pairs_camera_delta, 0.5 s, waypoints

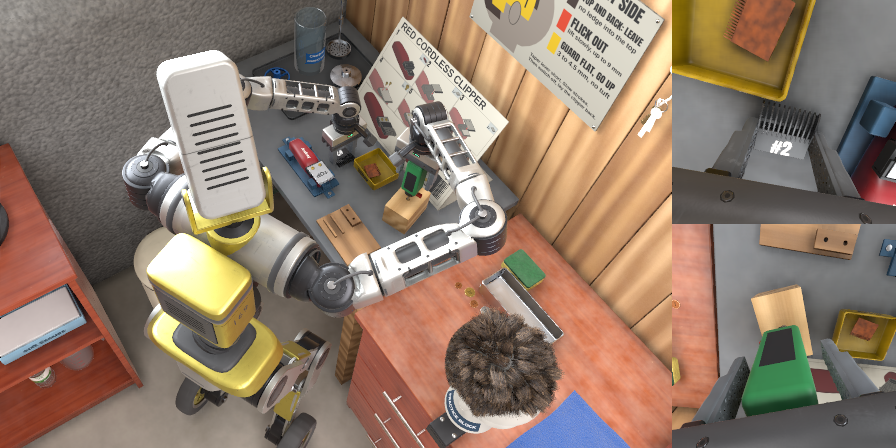R 187 -114 1517, -6 53 85, -80 -53 28, 72. L 17 -188 1734, -5 53 85, -81 47 -35, 51. Base. Camera 1383, 5 -53 -85

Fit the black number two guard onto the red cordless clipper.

R: position x=+2 y=-13 z=-23 rotation rx=-0.2 ry=+0.0 rz=+0.0 | L: position x=+2 y=-13 z=-22 grip=-11 | base forward=+0 left=+0 turn_left=+0.0
